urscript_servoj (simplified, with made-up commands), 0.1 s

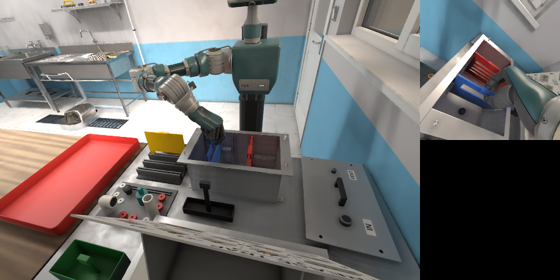R joints 85 57 -80 111 113 -66 -39, 456 -92 183, 0 2 -100, 3 100 2, 7, tips 14 35 124, 23 56 126, 6 57 125, -10 43 56, -22 42 51. Torso joints 652. Base. Camera 995 73 587, -77 -26 -58, -26 96 -9
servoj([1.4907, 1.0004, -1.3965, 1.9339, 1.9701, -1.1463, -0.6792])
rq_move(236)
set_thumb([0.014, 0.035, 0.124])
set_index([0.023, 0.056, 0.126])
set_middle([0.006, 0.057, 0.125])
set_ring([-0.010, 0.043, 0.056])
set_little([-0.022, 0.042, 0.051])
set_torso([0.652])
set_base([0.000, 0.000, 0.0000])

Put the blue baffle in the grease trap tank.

servoj([1.4327, 1.0062, -1.4126, 1.9391, 1.9293, -1.1008, -0.7062])
rq_move(255)
set_thumb([0.015, 0.047, 0.120])
set_index([0.022, 0.049, 0.123])
set_middle([0.005, 0.051, 0.122])
set_little([-0.021, 0.041, 0.051])
